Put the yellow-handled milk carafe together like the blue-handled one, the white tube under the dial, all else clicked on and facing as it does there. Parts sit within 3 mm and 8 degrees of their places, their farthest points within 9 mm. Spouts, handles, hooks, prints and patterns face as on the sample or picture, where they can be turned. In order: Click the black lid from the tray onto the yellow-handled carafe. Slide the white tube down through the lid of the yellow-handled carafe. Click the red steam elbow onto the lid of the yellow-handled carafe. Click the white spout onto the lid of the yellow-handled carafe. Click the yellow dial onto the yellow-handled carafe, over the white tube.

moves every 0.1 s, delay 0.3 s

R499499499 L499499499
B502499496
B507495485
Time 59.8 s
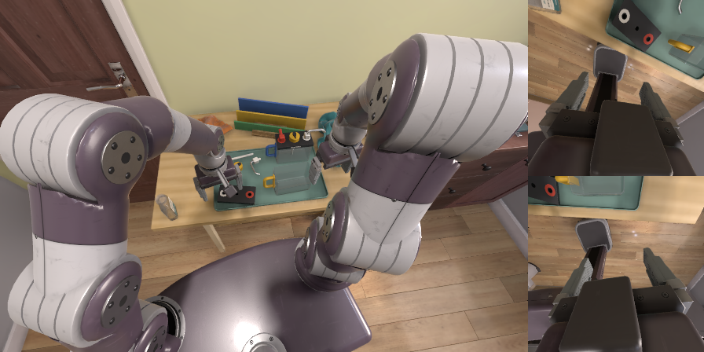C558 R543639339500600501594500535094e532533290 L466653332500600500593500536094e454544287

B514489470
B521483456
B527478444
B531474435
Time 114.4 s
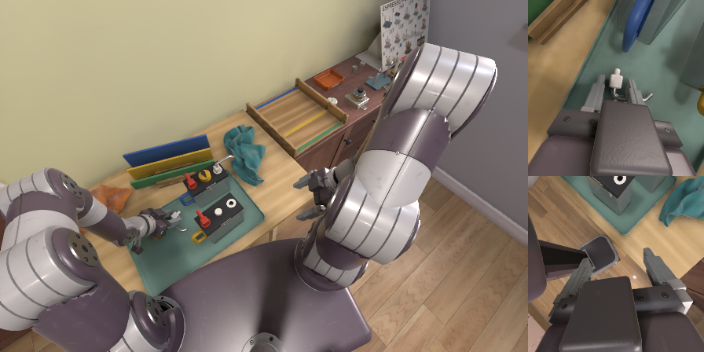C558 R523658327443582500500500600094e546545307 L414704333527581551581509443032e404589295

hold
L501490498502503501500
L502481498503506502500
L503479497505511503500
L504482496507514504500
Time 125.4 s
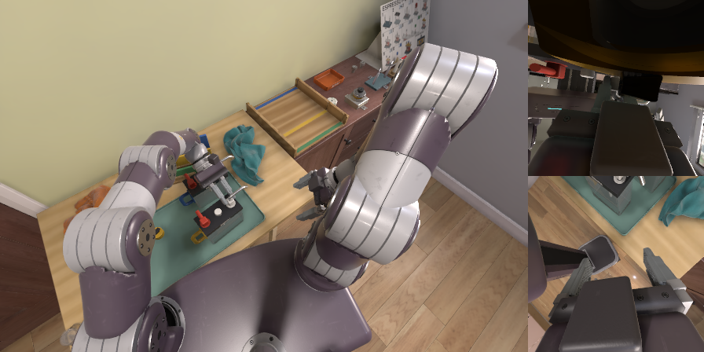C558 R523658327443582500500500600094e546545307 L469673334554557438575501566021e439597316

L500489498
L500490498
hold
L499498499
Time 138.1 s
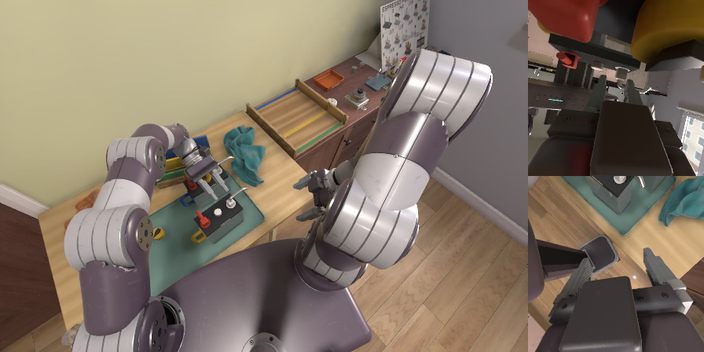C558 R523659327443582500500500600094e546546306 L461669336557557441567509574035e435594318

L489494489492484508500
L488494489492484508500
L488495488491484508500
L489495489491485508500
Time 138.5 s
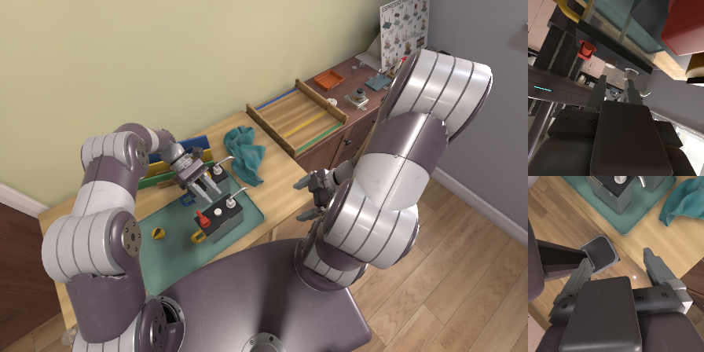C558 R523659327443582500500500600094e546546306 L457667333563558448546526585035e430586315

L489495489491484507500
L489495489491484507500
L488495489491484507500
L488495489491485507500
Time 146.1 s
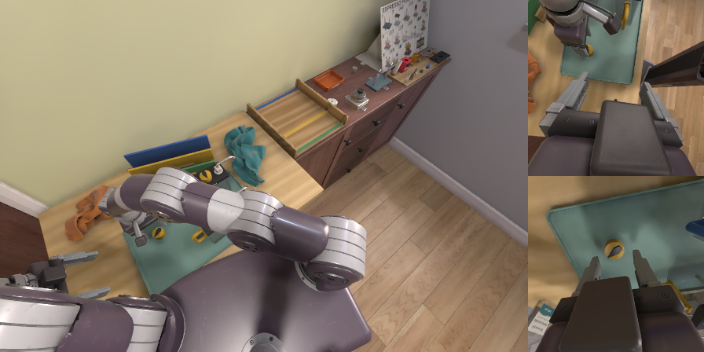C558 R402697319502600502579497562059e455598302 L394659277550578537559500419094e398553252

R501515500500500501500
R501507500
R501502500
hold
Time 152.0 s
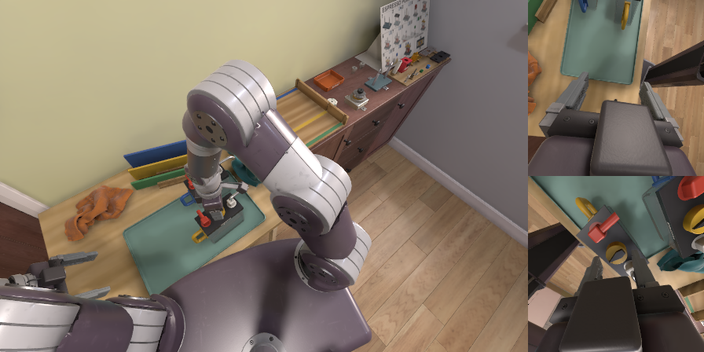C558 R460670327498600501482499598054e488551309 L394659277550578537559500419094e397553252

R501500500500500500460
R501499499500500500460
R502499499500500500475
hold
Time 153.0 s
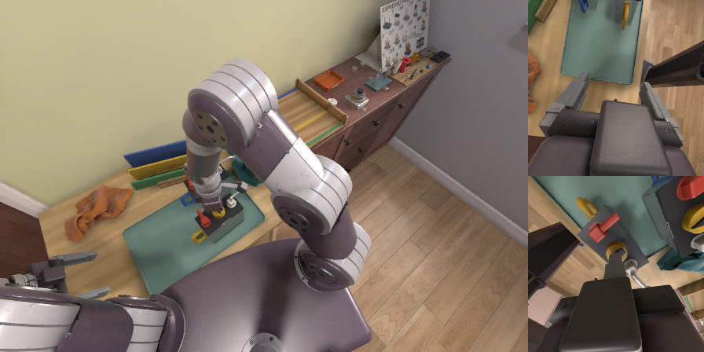C558 R460670327498600500482499598000e489550308 L394659277550578537559500419094e397553252

R501517499
R501518499
hold
hold
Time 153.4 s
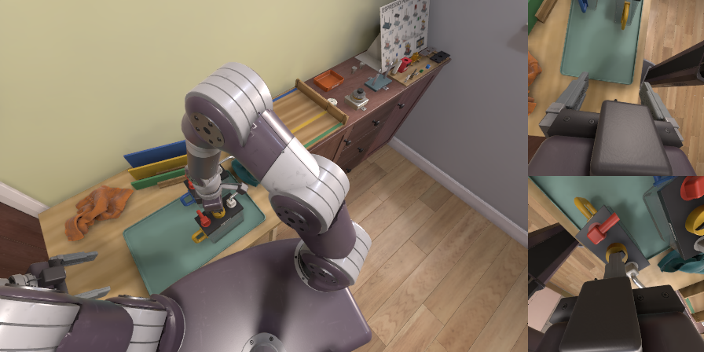C558 R460672327498600501482499598000e487552310 L394659277550578537559500419094e397553252

hold
hold
R501511500
R501504500
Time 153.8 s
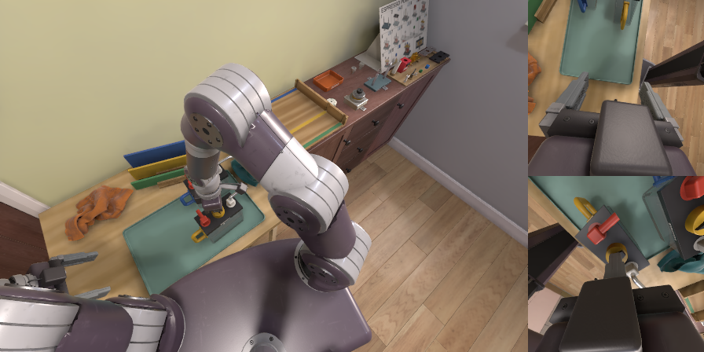C558 R459672328498600501482499598000e486553311 L393659278550578537559500419094e396553253

R501496500
R502490500
R502490499
R503495499501500501540
R502498499501500500540
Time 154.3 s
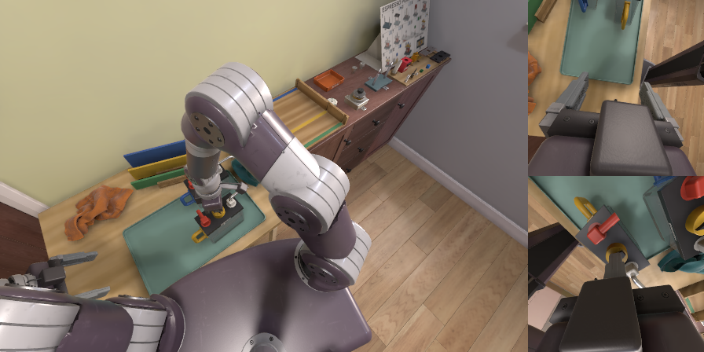C558 R460672327499600500482499598000e487552309 L394659277550578537559500419094e397553252

R501499500500500500540
R500500500500500500515
hold
hold
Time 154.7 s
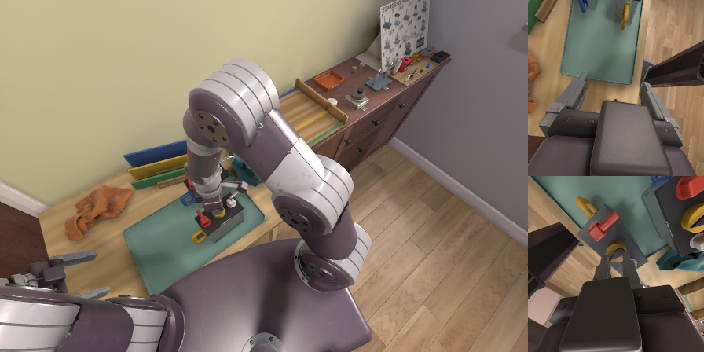C558 R460669327498600501482498598039e489550308 L394659277550578537559500419094e397553252

R502500499
R502506499
R501514499
R501518500
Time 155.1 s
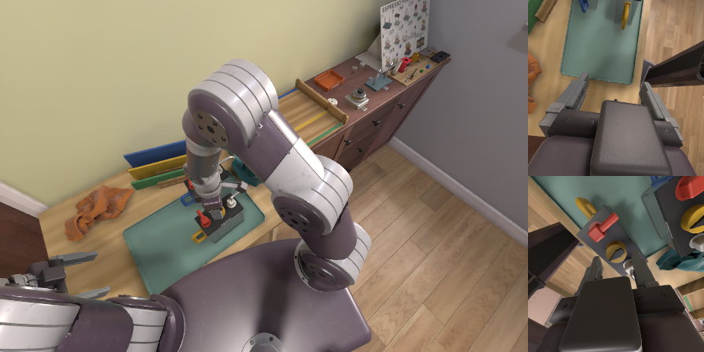C558 R460669327498600501482499598054e489550308 L394659277550578537559500419094e397553252

R501516500
R501510500
R502503499
hold
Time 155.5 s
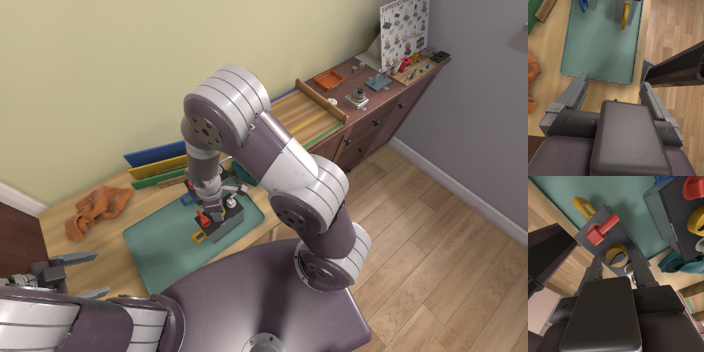C558 R460674327498600501482499598054e486554310 L394659277550578537559500419094e397553252

hold
hold
R501500500500500500460
R501500500500500500460
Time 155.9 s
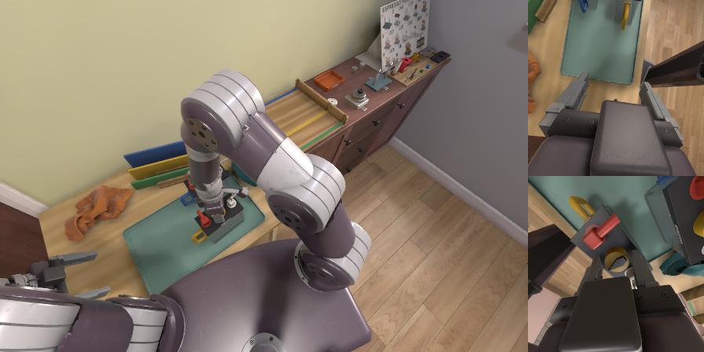C558 R460677327498600501482499598054e485555311 L394659277550578537559500419094e397553252

R501499500500500500460
R501499499500500500490
R501499499500500500490
R502499499500500501490
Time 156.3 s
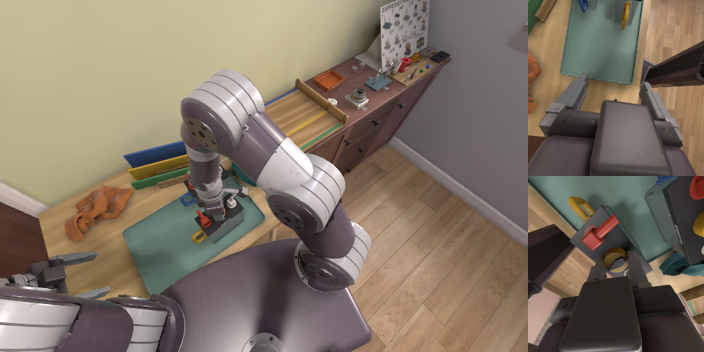C558 R460677327498600501482499598040e485555311 L394659277550578537559500419094e397553252

hold
hold
hold
R501499500
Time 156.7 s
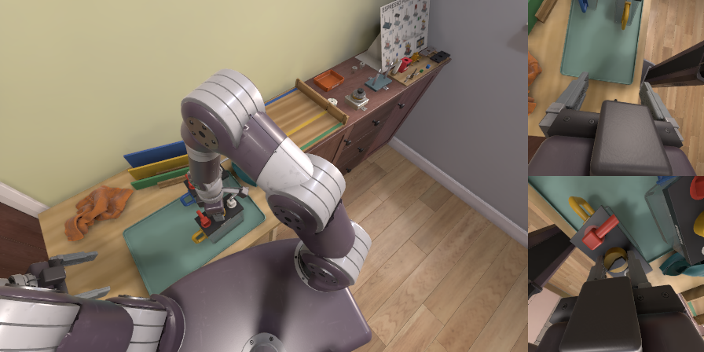C558 R460677327498600501482499598040e485555311 L394659277550578537559500419094e397553252

hold
R501499500500500500500
hold
hold
R501496499
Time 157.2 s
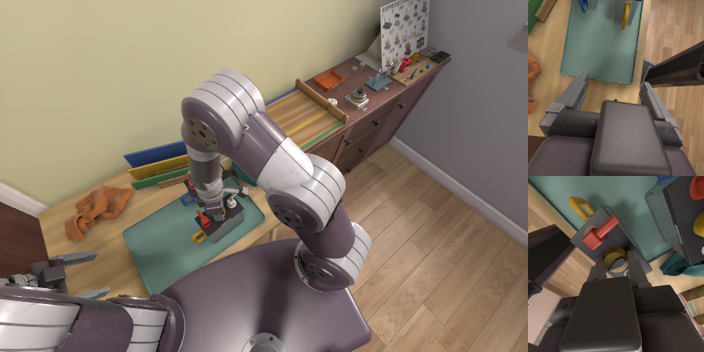C558 R460677327498600501482499598040e485555311 L394659277550578537559500419094e397553252

R501494499
hold
R502497500
hold
hold
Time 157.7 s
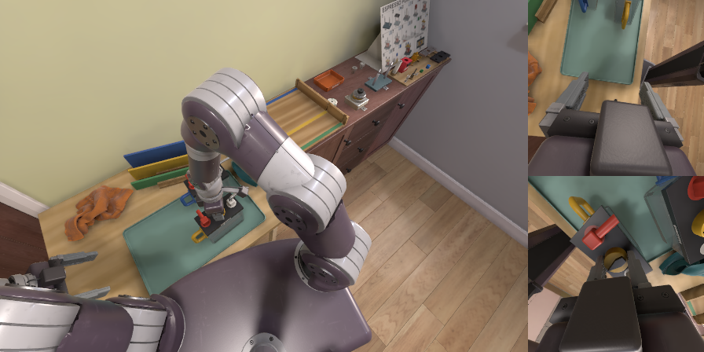C558 R460676327498600501482499598040e485555310 L394659277550578537559500419094e397553252

hold
R501501499
R501503499
R501502499
R501501499500500500514
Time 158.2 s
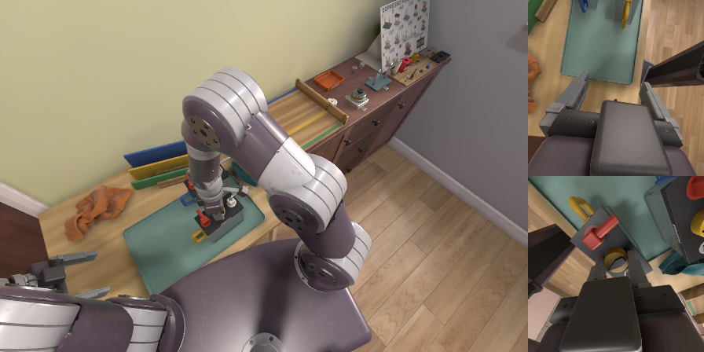C558 R460676327498600501482499598040e485554310 L394659277550578537559500419094e397553252

hold
hold
hold
R502499500
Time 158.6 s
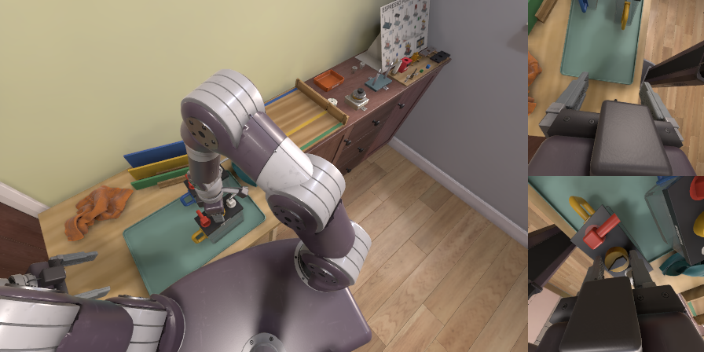C558 R460677327498600501482499598054e485555311 L394659277550578537559500419094e397553252

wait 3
R501489499
R503479498
R509473493
R516472486
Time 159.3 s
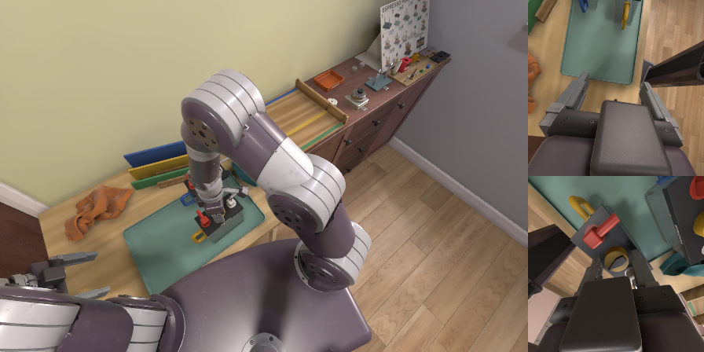C558 R460677327498600501482499598054e485555311 L394659277550578537559500419094e397553252

R525476478e522476481
R532481472e523477480
R534484470e527481478
R533485471e530484476
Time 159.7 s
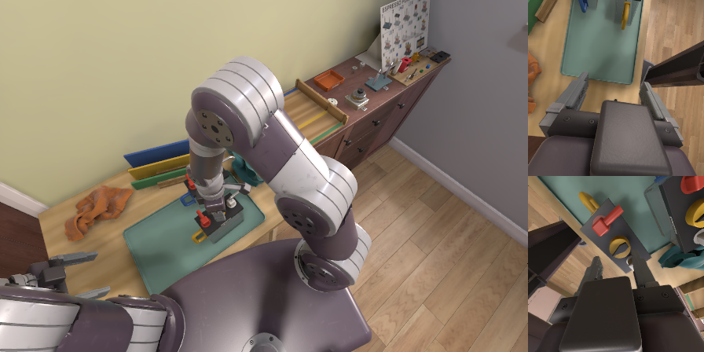C558 R463667324498600501482499598054e492548306 L394659277550578537559500419094e397553252

R528487475500499499500e527487478
R522490481e522491483
R513495489e514497490 Le500501500
hold
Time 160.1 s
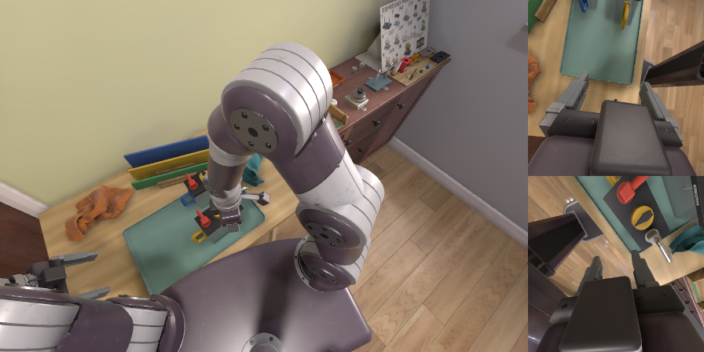C558 R476660313497600501482498598054e503539297 L394659277550578537559500419094e397553252

hold
hold
hold
hold
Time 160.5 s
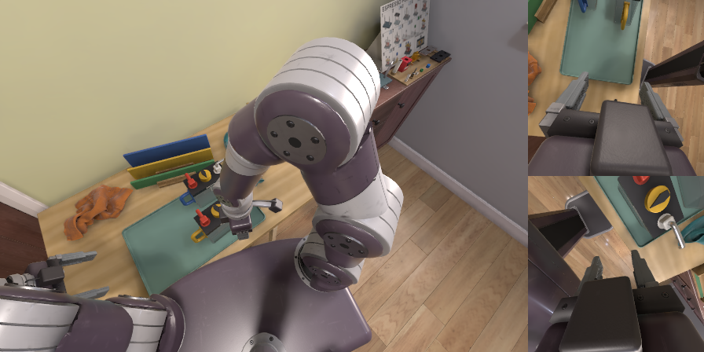C558 R481656308498600502481498598054e509536292 L394658277550578537559500419094e397552252

hold
hold
hold
hold
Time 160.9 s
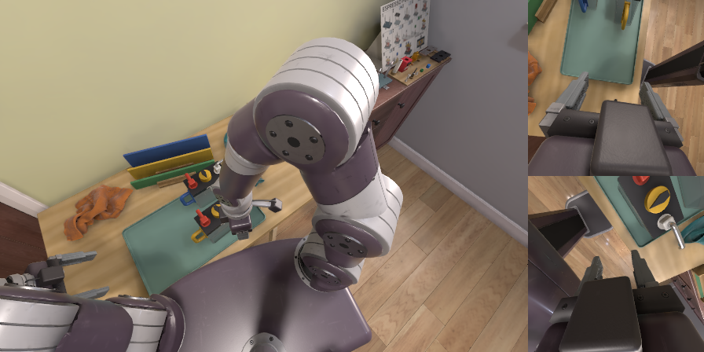C558 R481656308498600501481498598054e509536292 L394658277550578537559500419094e397552252

hold
hold
hold
hold
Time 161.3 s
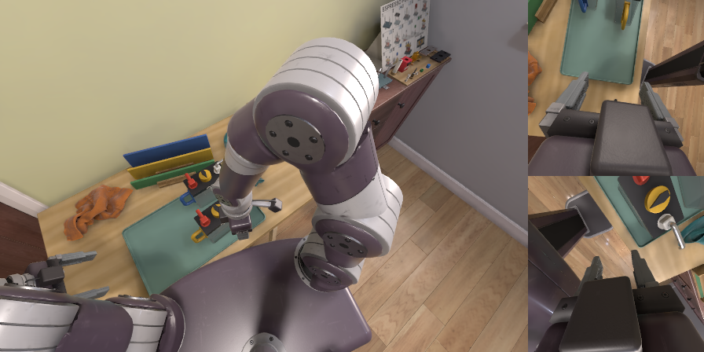C558 R481656308498600501481498598054e509536292 L394658277550578537559500419094e397552252

hold
hold
hold
hold
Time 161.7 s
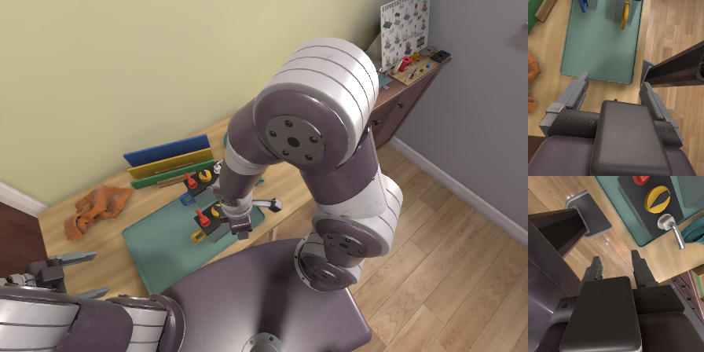C558 R481656308498600501481498598054e509536292 L394658277550578537559500419094e397552252

done
